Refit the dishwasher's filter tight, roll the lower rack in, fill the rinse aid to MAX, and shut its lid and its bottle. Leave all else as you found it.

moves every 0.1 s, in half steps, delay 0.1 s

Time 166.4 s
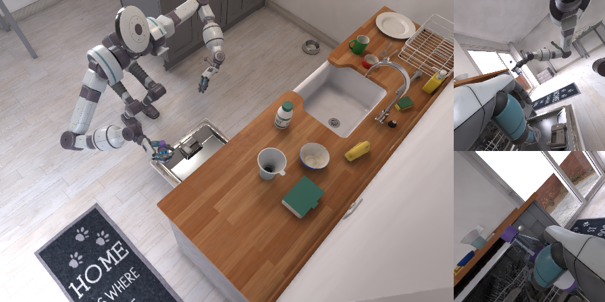C561 R441881461598520506506500400005t521543650i531574650m506563650e285922498 L478940627477581447532558575062t521483654i530401655m505401654e467864767

R499460503e522500522 L500464500e513440494
R498452501e522492522 L500456500e511438494
R500446500e524484522 L500448500e507436496
R500440500e526478521 L498440501e506434498
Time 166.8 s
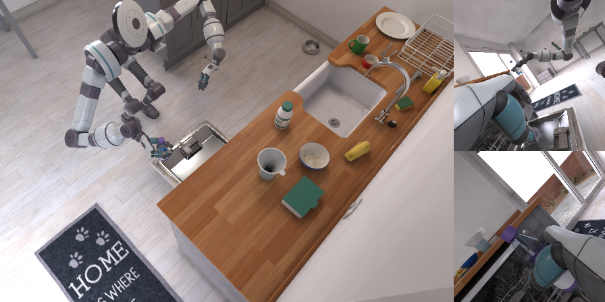C561 R441872461598520506506500400005t521543650i531574650m506563650e289923502 L478932627477582447532558575062t521483654i530401655m505401654e469852766

R501442502e521474521 L498444501499500498500e506436498
R498448501498502501500e517470520 L500450500e506442498
R500454500e512468519 L499454498e505448496
R500454500e510466518 L499454498e505450496
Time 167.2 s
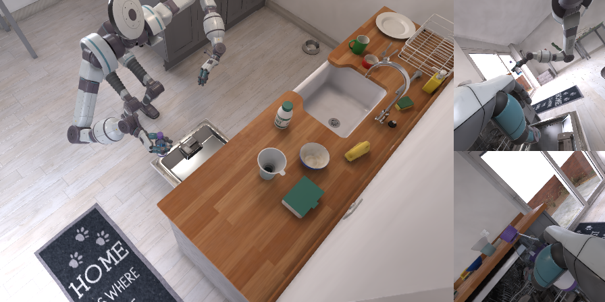C561 R441860461598520505505500400005t521543650i531574650m506563650e294917507 L478920627478582447533558575062t521483654i530401655m505401654e470839766

R500454500500500500500t510544477i498482495e512466517 L500454500e504450499
R500452500e512466517 L501454502e502450499
R500452500e512466517 L500454500e502452499
R500454500e509464516 L500456500e503454497
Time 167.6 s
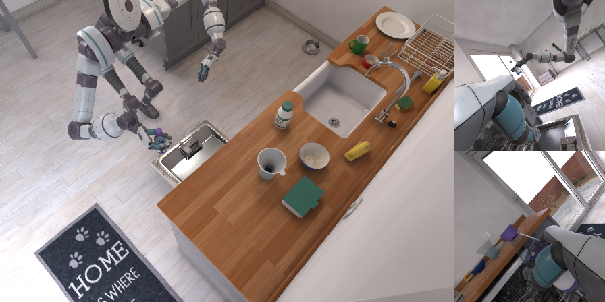C561 R441851461598520505505500400005t522543649i530575651m506563650e297910510 L478911627478582447533558575062t521483654i530401655m505401654e471829765

R500456500e509464516 L500456500e504454499
R500454500e511464515 L500454500e502454499
R500454500e511464513 L502456499e502456499
R500456500e511466513 L500456500e502456499
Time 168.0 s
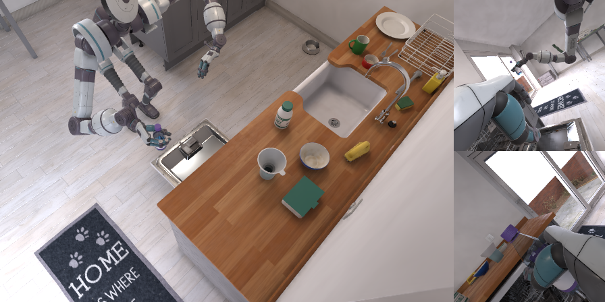C561 R441841461598520505505500400005t522543649i530576651m506563650e299903514 L478901626478582447533558575062t521483654i530401655m505401654e471819765

R500458500e511466513 L500458500e502458499
R500456500e510464512 L500456500e500458500
R501456502e512464511 L500456500e500460500
R500454500e514466510 L500456500e500458500
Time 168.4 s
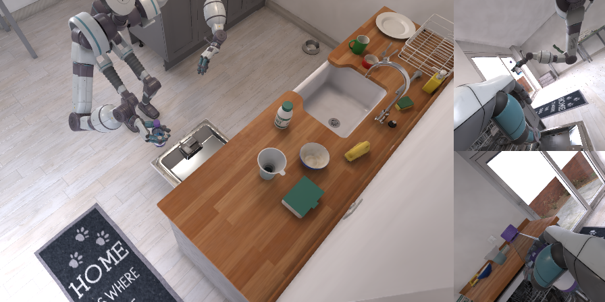C561 R441831461598520505505500400005t522543649i530576651m506563650e302894517 L478891626478582447533558575062t521483654i530401655m505401654e471808765

R500460500e512468511 L500460500e500462500
R502462499e512468511 L500462500e500462500
R502458499e514466510 L500458500e498460501
R500454500e514466510 L501456502e498460501
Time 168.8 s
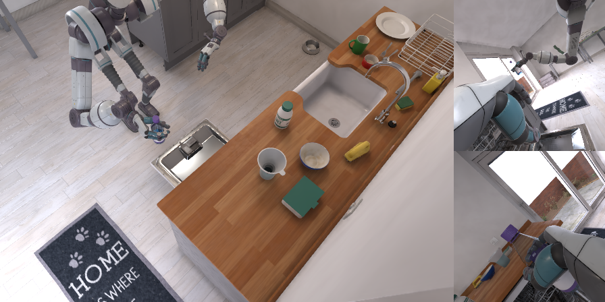C561 R441824461598520505505500400005t522543649i530576651m506563650e304889519 L478884626478582447533558575062t521483654i530401655m505401654e471802765

R498456501e514468512 L500456500e498460501
R500458500e514468512 L500458500501500502500e500460500
R500458500e516468512 L500458500e500460500
R500458500e519470513 L500458500e500460500
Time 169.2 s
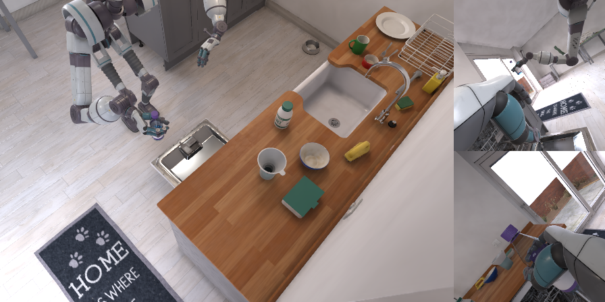C561 R441815461598520505505500400005t522543649i530576651m506563650e307882522 L478875626477582447533558575062t521483654i530401655m505401654e471793766

R500464500e518472517 L498462501e500462500
R500470500e513472521 L498470501e501466497
R500482500501500502500e514484519 L500480500e501474497
R502490499e517496515 L501490502e501484497
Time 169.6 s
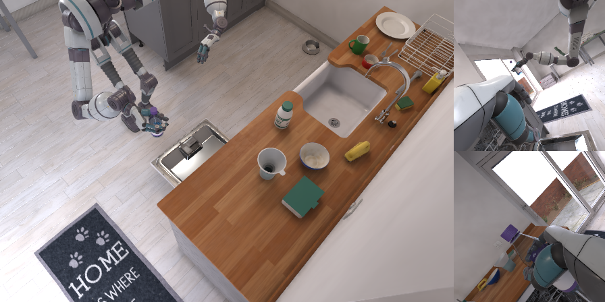C561 R441808461598520505505500400005t522543649i530576651m506563650e311876525 L478868626477582447533558575062t521483654i530401655m505401654e471786765

R502500499e516506510
hold
hold
L500498500
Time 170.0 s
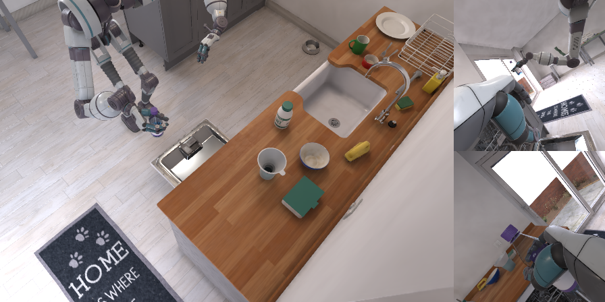C561 R441808461598520505505500400005t522543649i530576651m506563650e313876528 L478867627477582447533558575062t521483654i530401655m505401654e471784765

hold
B502499500
B507497499
B516494498
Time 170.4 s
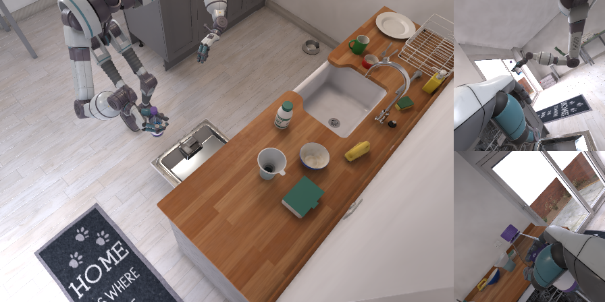C561 R441808461598520505505500400005t522543649i530576651m506563650e313876527 L478867626477582447533558575062t521483654i530401655m505401654e471784765

Rt508544478i500480494 B526491497
B536488496
L503502495 B545484495
B552481494
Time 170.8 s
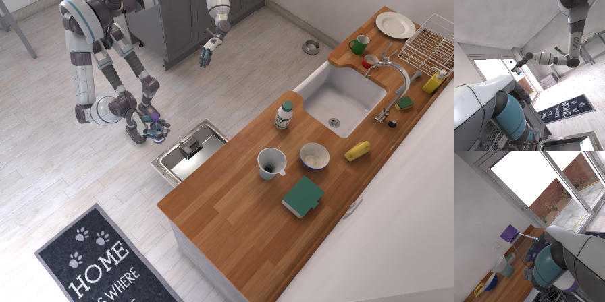C561 R445808449598520504504500400005t522543650i531575651m506563650e317876518 L483867614477582447533558574062t521483654i530401655m505401654e477784755

B558479494
B562478493
B565477493
B566476493
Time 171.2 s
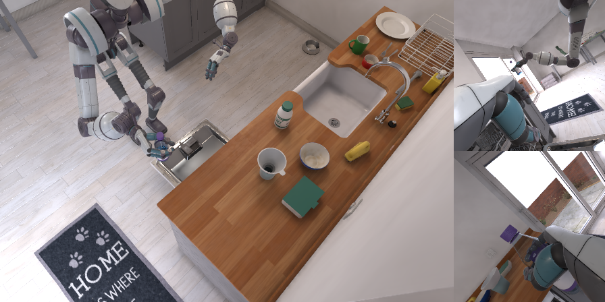C561 R452808423598520502502500400005t522543649i531575651m506563650e326876497 L494867588476582448535558574062t521483654i530401655m505401654e490784730

B567476493
B566477492
B563478492
B558479493
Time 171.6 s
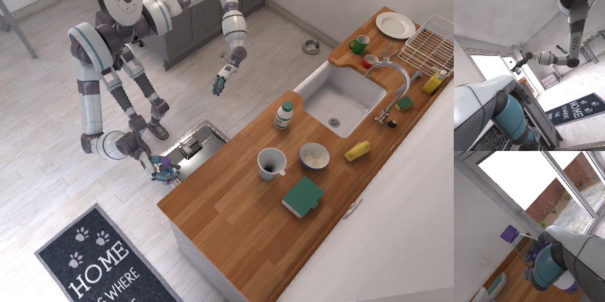C561 R461808394598520500500500400005t522543649i531575651m506563650e335876471 L506867558474582448536558573062t521483654i530401655m505401654e505784701

B553481495
B546483495
B538486496
B529490497
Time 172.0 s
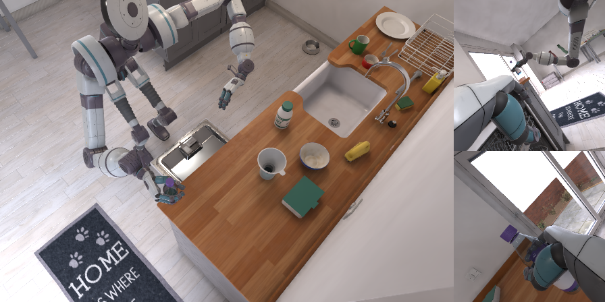C561 R467808372598520499499500400005t522543649i531575651m506563650e343876449 L514867535473582449538558573062t521483654i530401655m505401654e516784676

B520493498
B510497499
hold
hold
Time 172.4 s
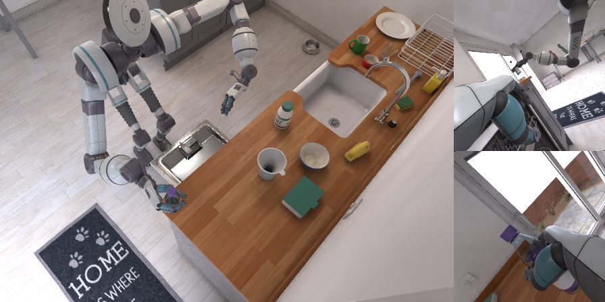C561 R469808364598520498498501400005t522543649i531575651m506563650e346876440 L517867527473582449538558573062t521483654i530401655m505401654e521784666

hold
hold
hold
hold
